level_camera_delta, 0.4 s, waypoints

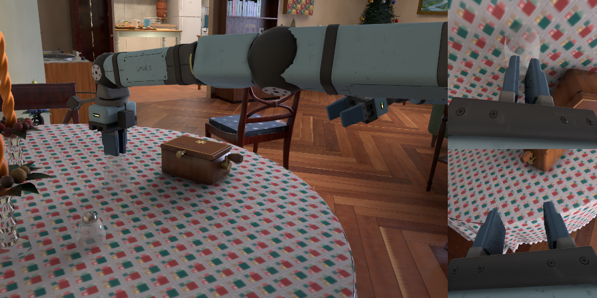R 290 217 917, -89 38 -26, -28 -1 96, 52. L -234 294 827, 0 100 0, 49 0 87, 11. Camera 1142, 1 33 95, 100 -4 0

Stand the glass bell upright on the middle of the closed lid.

R500500500 L518442510500500500496
